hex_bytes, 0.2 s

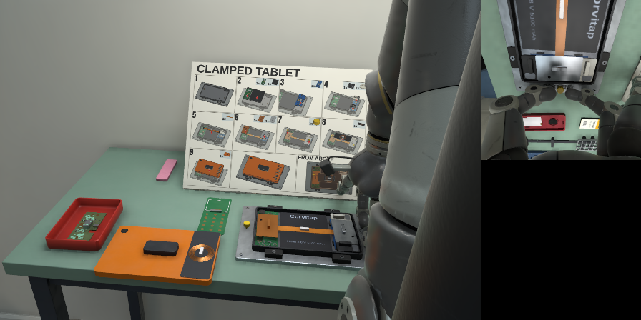R 251 454 595, 0 100 1, 9 -2 100, 14, tips 0 -20 157, 30 125 156, 0 18 160, -30 124 157. Base. Camera 476, 1 46 89, 100 -2 0

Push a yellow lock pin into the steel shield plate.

806802801800800800F6C8008398038008008008007BC7FE800800800800800800
